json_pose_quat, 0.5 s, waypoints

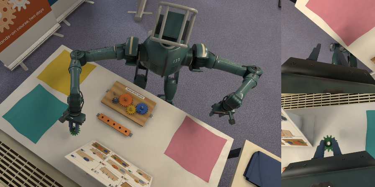R 550 -492 919, 54 -12 -84, -23 -97 0, 24. L 388 333 944, 0 0 -100, 1 -100 0, 48. Base. Camera 776 -151 1955, -43 2 -90, -8 100 6
{"right": {"position": [0.550, -0.492, 0.919], "rotation": [0.031, 0.951, -0.113, 0.285], "gripper": 0.024}, "left": {"position": [0.388, 0.333, 0.944], "rotation": [0.002, 1.000, 0.003, 0.002], "gripper": 0.048}, "base": [0.000, 0.000, 0.000]}

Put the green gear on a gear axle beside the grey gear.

{"right": {"position": [0.416, -0.412, 0.918], "rotation": [0.021, 0.956, -0.077, 0.284], "gripper": 0.000}, "left": {"position": [0.388, 0.333, 0.945]}}
